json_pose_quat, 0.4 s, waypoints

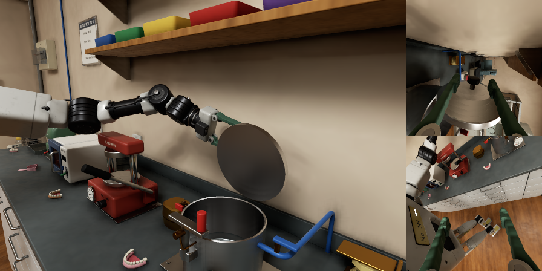R 335 -195 1275, 8 67 -74, 70 -57 -44, 124. L 934 297 1187, 77 -55 -32, 13 -36 92, 72. Camera 812 -374 1358, 0 98 -21, 100 0 1
{"right": {"position": [0.335, -0.195, 1.275], "rotation": [0.318, -0.869, -0.339, -0.171], "gripper": 0.124}, "left": {"position": [0.934, 0.297, 1.187], "rotation": [0.485, 0.758, 0.293, 0.324], "gripper": 0.072}}

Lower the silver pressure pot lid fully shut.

{"left": {"position": [0.965, 0.262, 1.166], "rotation": [0.486, 0.757, 0.293, 0.324], "gripper": 0.056}}
